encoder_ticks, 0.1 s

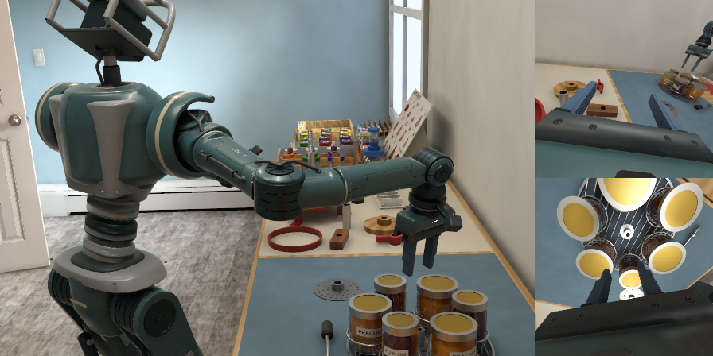R joints 114 113 -111 84 -91 92 79, 226 -647 164, 4 14 -99, -96 27 0, 46. L joints 60 21 -89 83 8 13 -127, 499 -134 170, 25 -96 -10, -97 -26 0, 92. Torso joints 462. Base. Camera -840 -1188 699, 73 63 -28, 64 -77 -5
3343,3328,790,3006,1011,3099,2951,46,2726,2285,1035,2988,2134,2194,606,92,462,0,0,2048

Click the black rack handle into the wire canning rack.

3329,3367,807,3113,1047,3168,2771,46,2727,2285,1034,2988,2135,2193,607,92,461,0,0,2048
